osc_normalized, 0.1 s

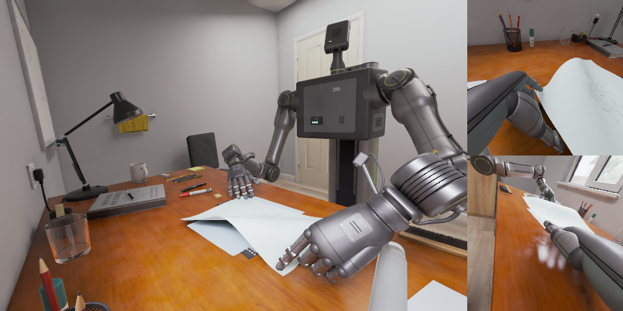R 543 -113 713, -4 36 -93, 60 76 26, 33, tips 66 124 89, 31 167 120, 5 181 123, -21 173 115, -47 146 101. L 748 316 768, -19 -59 -79, -97 22 8, 83, tips 18 13 147, 18 -125 147, 7 -52 88, -12 -48 78, -25 -47 71. Camera 1099 558 1057, -58 -80 -18, -80 59 -7

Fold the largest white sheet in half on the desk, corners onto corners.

[0.000, -0.002, 0.000, 0.000, 0.000, 0.000, 0.38, 0.000, 0.000, 0.000, 0.000, 0.000, 0.000, 0.000, 0.000, 0.000, 0.000, 0.000, 0.000, 0.000, 0.000, 0.000, 0.000, 0.000, 0.000, 0.000, 0.000, 0.000, -0.17, 0.000, 0.000, 0.000, 0.001, 0.011, 0.005, 0.000, 0.000, 0.000, 0.000, 0.000, 0.000, 0.000, 0.000, 0.000]
